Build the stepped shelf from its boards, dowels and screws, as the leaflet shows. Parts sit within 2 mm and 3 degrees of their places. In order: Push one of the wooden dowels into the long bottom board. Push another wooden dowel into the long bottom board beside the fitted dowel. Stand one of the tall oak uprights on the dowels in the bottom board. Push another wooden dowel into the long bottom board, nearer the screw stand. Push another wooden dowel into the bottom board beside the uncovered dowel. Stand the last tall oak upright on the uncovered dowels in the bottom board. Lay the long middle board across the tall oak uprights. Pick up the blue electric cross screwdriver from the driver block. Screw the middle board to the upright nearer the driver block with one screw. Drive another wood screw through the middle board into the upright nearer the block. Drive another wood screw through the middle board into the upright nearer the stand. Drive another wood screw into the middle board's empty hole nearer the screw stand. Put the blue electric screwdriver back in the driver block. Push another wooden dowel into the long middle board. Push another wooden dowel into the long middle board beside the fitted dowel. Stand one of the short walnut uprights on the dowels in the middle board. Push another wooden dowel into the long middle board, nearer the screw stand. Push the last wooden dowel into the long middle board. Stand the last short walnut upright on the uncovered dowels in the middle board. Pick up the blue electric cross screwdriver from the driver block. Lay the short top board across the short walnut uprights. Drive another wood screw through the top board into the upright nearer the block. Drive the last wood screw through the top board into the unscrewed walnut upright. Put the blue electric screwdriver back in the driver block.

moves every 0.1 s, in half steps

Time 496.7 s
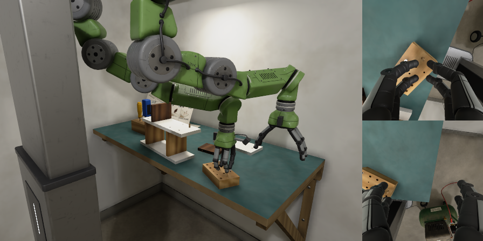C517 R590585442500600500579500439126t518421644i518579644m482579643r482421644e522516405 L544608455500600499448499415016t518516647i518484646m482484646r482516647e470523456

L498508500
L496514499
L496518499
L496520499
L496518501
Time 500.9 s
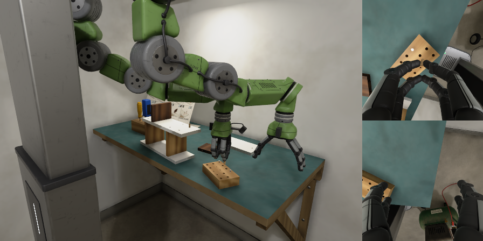C517 R590595442500600501579500439126t518421644i518579644m482579643r482421644e522519406 L540599460500600501456501410003t518508646i518488647m482493646r482505646e464524458

L463472544502480500500
L461472546502478500500
L459474545502478502500
L459472543500478502500
L458470543500476502500
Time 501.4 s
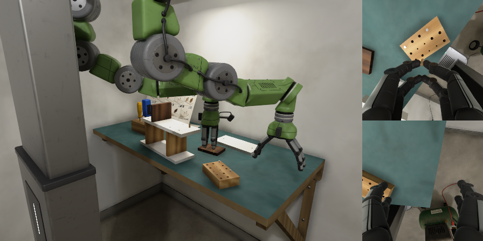C517 R590595442500600501579500439126t518421644i518579644m482579643r482421644e522519406 L530591472500600501474501403003t518508646i518488647m482493646r482505646e454524461

L458470543502476502500
L458470541502478502500
L456468541502478502500
L454468540500476502500
L454468538500476500500
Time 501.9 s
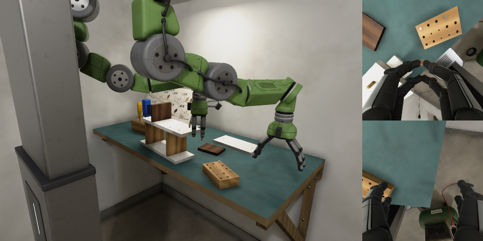C517 R590595442500600501579500439126t518421644i518579644m482579643r482421644e522519406 L519583483499600501496501400003t518508646i518488647m482493646r482505646e445524464

L455468536502476500500
L455468536502476502500
L455468536500476502500
L455470536500474500500
L451474536500474500500
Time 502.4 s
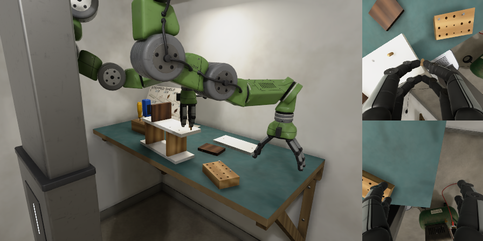C517 R590595442500600501579500439126t518421644i518579644m482579643r482421644e523519406 L507575493499600501518501402003t518508646i518488647m482493646r482505646e437522464

L451480534500474500500
L453490532500474500500
L458500529500476500500
L465506522500482500500
L473510515500486500500
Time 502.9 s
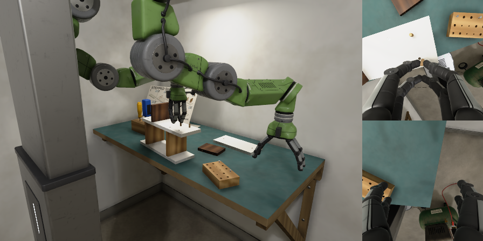C517 R590595442500600500579500439126t518421644i518579644m482579643r482421644e523519406 L497574500500600500538500407003t518508646i518488647m482493646r482505646e430522464

L484512509
L493512503
hold
L498500500
hold
L496500499
hold
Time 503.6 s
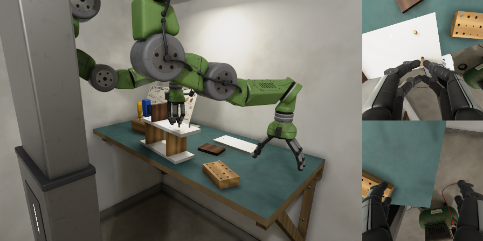C517 R590595442500600500579500439126t518421644i518579644m482579643r482421644e522519406 L495576501499600500540501408003t518508646i518488647m482493646r482505646e429523463

hold
L498502500500498500500
L498504498502498500500
L498508498504500501500
L498510498506500501500
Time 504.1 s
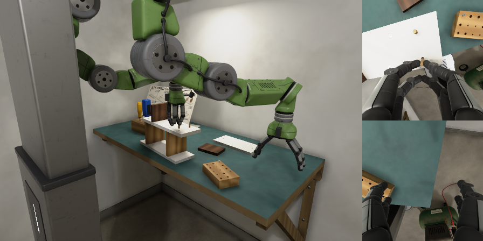C517 R590595442500600500579500439126t518421644i518579644m482579643r482421644e522519406 L495578501499600502540502409003t518508646i518488647m482493646r482505646e429524463

L498512498
L498514498504500503500
L496512499
L498508500
L498506500
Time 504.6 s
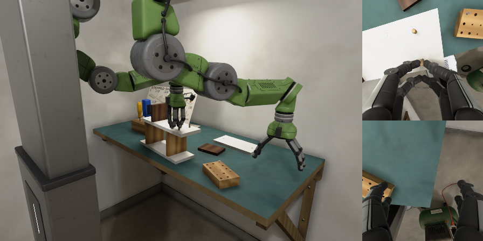C517 R590595442500600500579500439126t518421644i518579644m482579643r482421644e522519406 L496580501497600504541505409003t518508647i518489647m482493646r482505646e429525463

hold
hold
L498500500
hold
hold
hold
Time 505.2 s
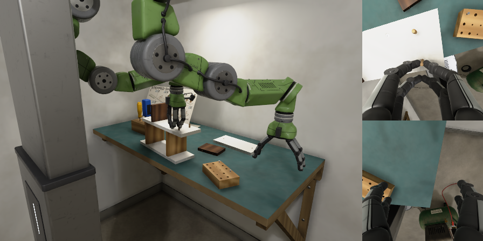C517 R590595442500600500579500439126t518421644i518579644m482579643r482421644e523519406 L496580501497600504541505409003t518508647i518489647m482493646r482505646e429525463

L498498500
hold
L498500500
Lm500508496
Li500510496m500507496r500492496
Lt500496498i500505498m500503498r500497498
L496502499t500501500i500500501m500499500r500502500
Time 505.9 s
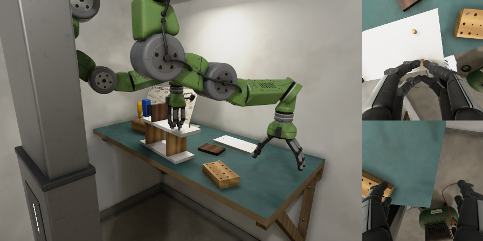C517 R590595442500600500579500439126t518421644i518579644m482579643r482421644e523519406 L496580501497600504541505409003t518508647i518488647m482492646r482504646e429525463

L496504499i500499500m500498500r500503500
Lt500502500i500498500m500497500r500503500
Lt500502500i500498499m500497500r500503500
Lt500503499i500497499m500496500r500503500
Lt500504500i500497500m500496501r500507501
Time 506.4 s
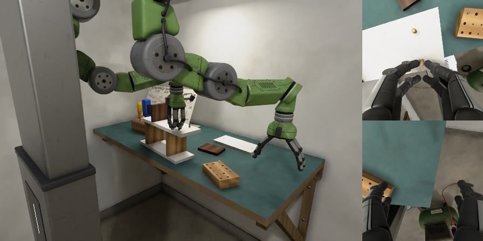C517 R590595442500600500579500439126t518421644i518579644m482579643r482421644e523519406 L495581501497600504541505409009t518511647i518486646m482489646r482509646e429525463

Li500499500
Li500501500r500504500
hold
L498498500
L498496500
L498490500498500498500
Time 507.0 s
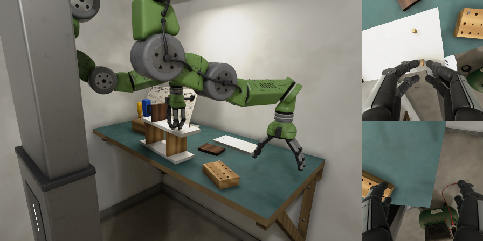C517 R590595442500600500579500439126t518421644i518579644m482579643r482421644e522519406 L495581501497600504541505409012t518514647i518486646m482486647r482514646e429525463

L496484501496500497500t500499500m500501500
L496482501494500497500t500495500i500504500m500505500r500496500
L498482502494500497500
L498486500t500495500i500504500m500505500r500496500
L498492500498500500500t500495500i500504500m500505500r500496500
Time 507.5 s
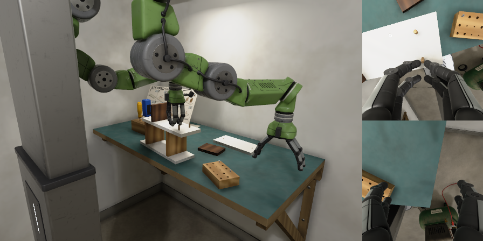C517 R590595442500600500579500439126t518421644i518579644m482579643r482421644e522519406 L495577501500600501541501409004t518509647i518489646m482490647r482511646e429524463

Lt500495500i500504500m500505500r500496500
Li500504500m500504500r500496500
L498502500i500505500r500495500
L498506500t500497499i500503499m500504499r500497499
L496508499t500493497i500509496m500510496r500492496
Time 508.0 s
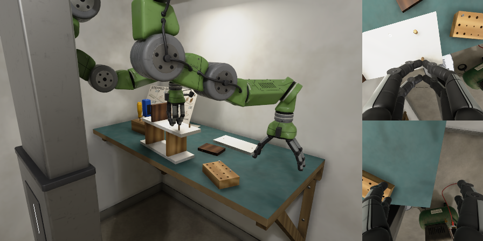C517 R590595442500600500579500439126t518421644i518579644m482579643r482421644e522519406 L495577501500600500541500409000t518506647i518492647m482494647r482507647e429524463

L496510499t500495498i500506497m500507497r500495497
L496512499m500507497
L494516499t500493497i500509496m500510495r500491496
L494520499500500500500
L492522499
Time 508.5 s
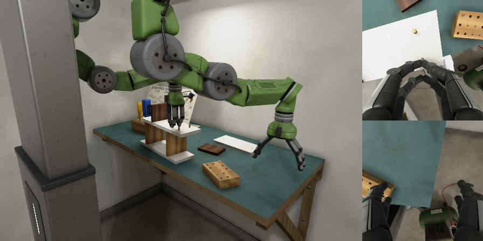C517 R590595442500600501579500439126t518421644i518579644m482579643r482421644e523519406 L495579501501600501540500409000t518503646i518493646m482496647r482507646e428525463

L492524501m500509496
L492526501
L490526500
L490524500
L490524500
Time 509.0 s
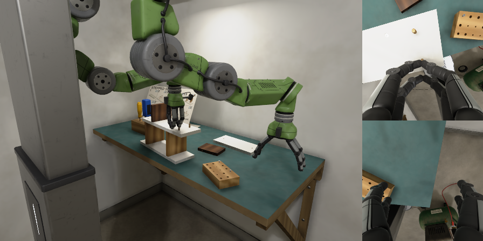C517 R590595442500600501579500439126t518421644i518579644m482579643r482421644e523519406 L495580501502600501540500408000t518503645i518492646m482496647r482507646e427526463

hold
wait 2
L492518501
L494514501
L496508501
L496502501t500496499
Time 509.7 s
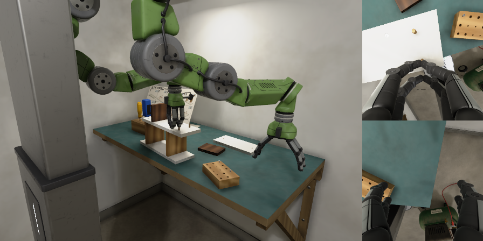C517 R590595442500600501579500439126t518421644i518579644m482579643r482421644e523519406 L495580501501600501540500409000t518502645i518491647m482496647r482507646e428526463

L498498502t500500499i500506498m500504498r500495498
L498496502t500507500i500498499m500495499r500503499
L498494500t500512501i500493500m500489500r500508500
L498494500t500511501m500490500r500508500
L498490498
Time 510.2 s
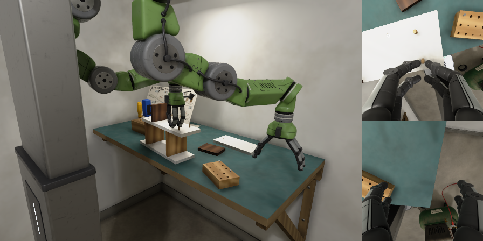C517 R590595442500600500579500439126t518421644i518579644m482579643r482421644e522519406 L495579501500600500540500409011t518513646i518487646m482488646r482513646e428525463

L497484493500498500500t500496500i500503500m500503500r500498500
L497472481500490500500t500495500i500505500
L498462465500482500500t500495500i500505500
L502454447500474500500t500495500i500505500m500505500r500496500
L501452437500470500500t500495500i500505500m500504500r500496500
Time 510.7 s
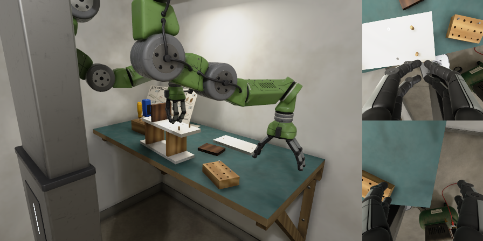C517 R590595442500600500579500439126t518421644i518579644m482579643r482421644e522519406 L496571494500600500551500414003t518509647i518490647m482490646r482511646e427523461

L502460445500474500500t500495500i500505500m500505500
L501474462498482500500i500504500m500504500r500496500
L499488482r500496500
Li500504498m500502499r500498499
L498500500t500495498i500508497m500506498r500495498
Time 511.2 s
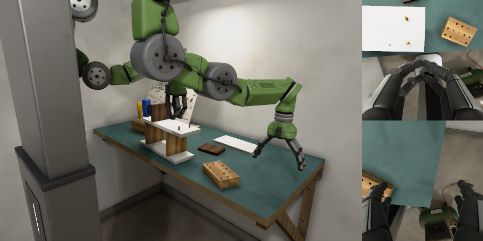C517 R590595442500600500579500439126t518421644i518579644m482579643r482421644e523519406 L496565486500600500562500422000t518506647i518493648m482494647r482507647e426521460

Lm500506498
Lm500506498
Lt500495498i500507497 B505506500
Lr500495498 B512517500
B521529500
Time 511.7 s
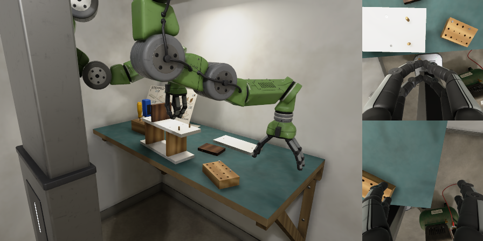C517 R589595444500600501579501439126t518421644i518579644m482579643r482421644e522519409 L496565488500600501562500422000t518506647i518494647m482495647r482508647e425521464

B529538500
B534545500
Lt500496498i500506497 B537549500
B537549500
Lr500496498 B534545500
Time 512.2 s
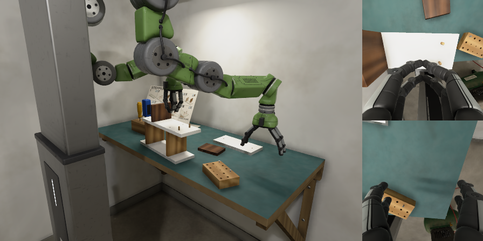C517 R585595476500600500579500439126t518421644i518579644m482579643r482421644e518519438 L492566520500600499562499422000t518506647i518494647m482495647r482508647e421521492

Lm500505497 B529539500
Lm500504497 B523531500
Lt500497498 B515520500
Li500505497m500504498
hold
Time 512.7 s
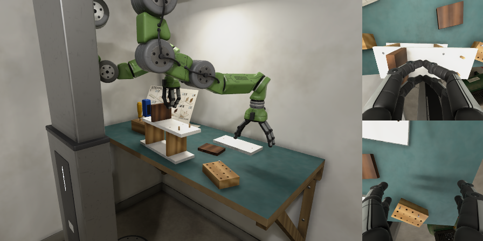C517 R583595493500600500579500439126t518421644i518579644m482579643r482421644e516519455 L489566537500600499562499422000t518506647i518494647m482495646r482507646e419521510

hold
Li500505498
hold
hold
Lt500497498i500505498
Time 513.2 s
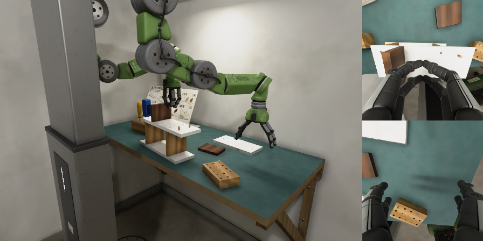C517 R583595491500600501579501439126t518421644i518579644m482579643r482421644e516519455 L490565535500600500562500422000t518506646i518493647m482495646r482507646e419521509

hold
hold
hold
Lt500498499m500504498
R495500505e500512502 Li500504498
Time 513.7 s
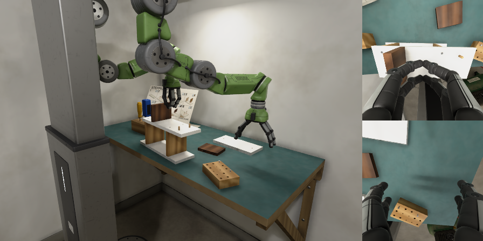C517 R583595491500600501579500439126t518421644i518579644m482579643r482421644e516519455 L490565535500600500562500422000t518506646i518494647m482495646r482507646e419521509

R487502516
R474506532 Lr500497498
R459510547
R446518563
R435520576
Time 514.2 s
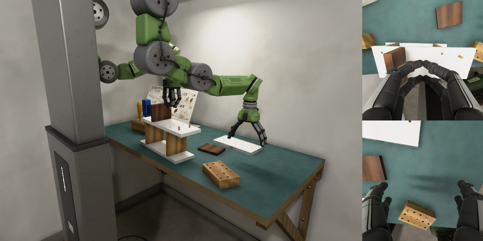C517 R575598501500600500579500439126t518421644i518579644m482579643r482421644e513522458 L490565535500600500562500422000t518507646i518494646m482495646r482508646e419521509

R430522583
R427522586
R427522586
R429522587500500500500
R430524581
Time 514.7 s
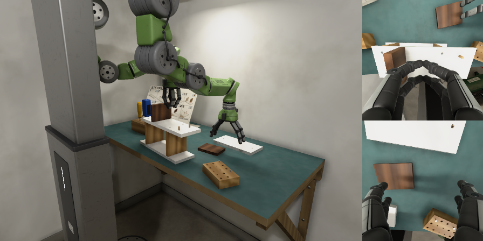C517 R557604524500600499579499439126t518421644i518579644m482579643r482421644e508522467 L490565535500600500562500422000t518507646i518494646m482495646r482508646e419521509

R435522577
R446524563
R459524547
R475520528
R487514514
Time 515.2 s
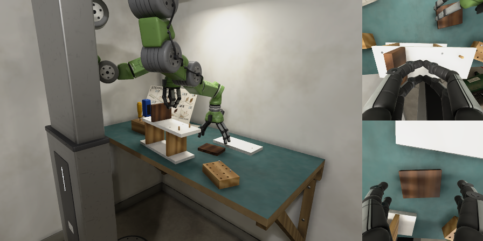C517 R544610539500600499579499439126t518421644i518579644m482579643r482421644e506521477 L490565536500600500562500422000t518507646i518494646m482495646r482508646e419521509

R495508503
hold
hold
hold
hold
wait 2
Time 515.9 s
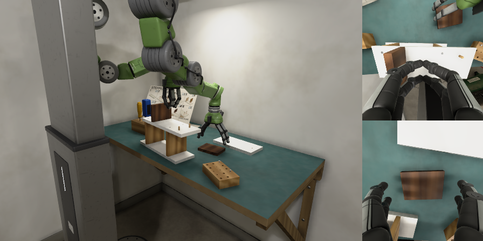C517 R544612540500600500579500439126t518421644i518579644m482579643r482421644e506521478 L490565535500600500562500422000t518507646i518494646m482495646r482508646e419522509

R501498496
Lr500497499
hold
hold
R498506500
R498514500500500502500
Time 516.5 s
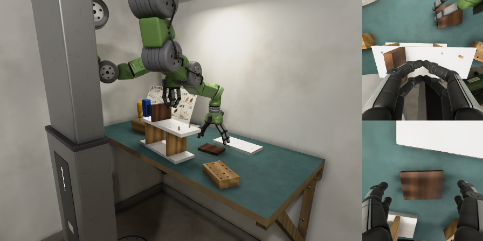C517 R544612539500600500579500438126t518421644i518579644m482579643r482421644e507521478 L490565535500600500562500422000t518507646i518494646m482495646r482508646e419521509

R498524500 Lt500498499
R498532500 Li500503499
R498536498e506510511
R498536498e508508512
R498530498
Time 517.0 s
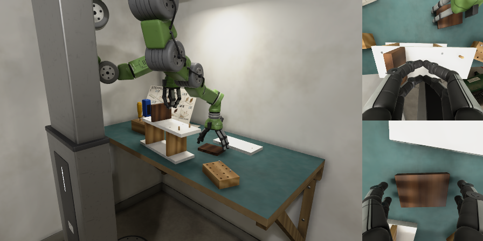C517 R544621539499600499579500439126t518421644i518579644m482579643r482421644e509522481 L490565535500600500562500422000t518507646i518494646m482495646r482508646e419522509

R500520500
R498512500
R498508498
hold
hold
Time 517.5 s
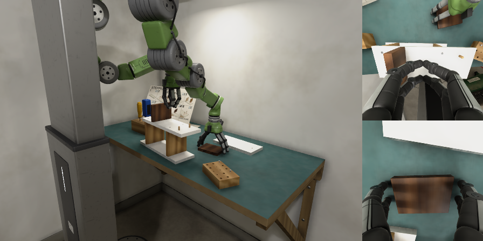C517 R544624540499600500579500439126t518421644i518579644m482579643r482421644e510523483 L490565535500600500562500422000t518507646i518494646m482495646r482508646e419522509

hold
Rt500507503i500493503m500496503r500504503
Rt500512503i500488503m500490503r500510503
Rt500512502i500487502m500489502r500512502
Rt500506501i500490501m500489501r500511501
Ri500489500m500489500r500511500
